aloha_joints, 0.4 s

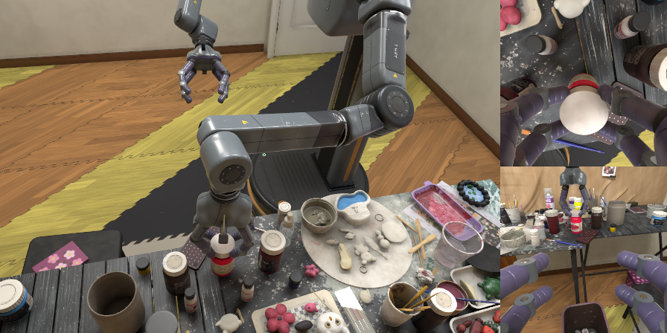R joints 97 30 -125 100 -133 -18 -52, 530 180 170, 14 94 -30, 99 -15 0, 78, tips 22 -48 176, 22 49 176, -22 48 176, -22 -49 176. L joints 17 57 -3 80 55 -98 159, 566 672 105, 1 1 -100, 97 -24 1, 30, tips 25 24 175, 22 -25 175, -22 -24 174, -22 25 174. Torso joints 623. Camera 662 1130 843, -21 -67 -72, -97 24 6
[0.305, 0.994, -0.059, 1.391, 0.964, -1.714, 2.780, 0.20, 0.025, 0.024, 0.175, 0.022, -0.025, 0.175, -0.022, -0.024, 0.174, -0.022, 0.025, 0.174, 1.688, 0.520, -2.176, 1.750, -2.320, -0.318, -0.908, 0.51, 0.022, -0.048, 0.176, 0.022, 0.049, 0.176, -0.022, 0.048, 0.176, -0.022, -0.049, 0.176, 0.623]

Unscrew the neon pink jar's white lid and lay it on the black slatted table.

[0.299, 0.996, -0.047, 1.409, 0.967, -1.736, 2.799, 0.10, 0.022, -0.008, 0.160, 0.022, 0.020, 0.151, -0.016, 0.020, 0.151, -0.022, -0.019, 0.152, 1.690, 0.522, -2.176, 1.753, -2.319, -0.317, -0.908, 0.52, 0.022, -0.048, 0.176, 0.022, 0.049, 0.176, -0.022, 0.048, 0.176, -0.022, -0.049, 0.176, 0.623]
